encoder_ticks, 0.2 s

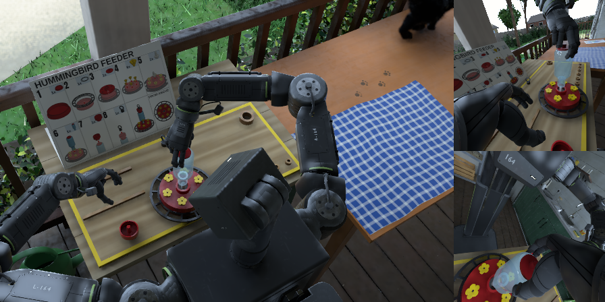R joints 101 35 -105 91 136 -74 -83, 456 -77 223, 0 0 -100, -65 76 -1, 51, tips 13 4 105, 20 68 105, 5 68 105, -8 36 47, -18 35 43. L joints 97 58 -113 109 120 -33 -1, 470 128 173, -32 -39 -87, -77 64 0, 50, tips 13 -8 104, 20 -71 105, 5 -70 105, -8 -34 55, -18 -33 50. Torso joints 758. Base. Camera -196 277 1281, 47 -36 -81, -51 -85 8
3196,2444,856,3089,3591,1202,1098,51,13,4,105,20,68,105,5,68,105,-8,36,47,-18,35,43,3155,2713,757,3283,3417,1675,2037,50,13,-8,104,20,-71,105,5,-70,105,-8,-34,55,-18,-33,50,758,0,0,2048

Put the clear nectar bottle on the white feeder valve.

3195,2447,855,3090,3590,1203,1097,36,14,30,102,19,53,103,5,56,102,-8,35,48,-18,35,43,3155,2713,757,3283,3416,1675,2037,50,13,-8,104,20,-71,105,5,-71,105,-8,-34,55,-18,-33,50,758,0,0,2048
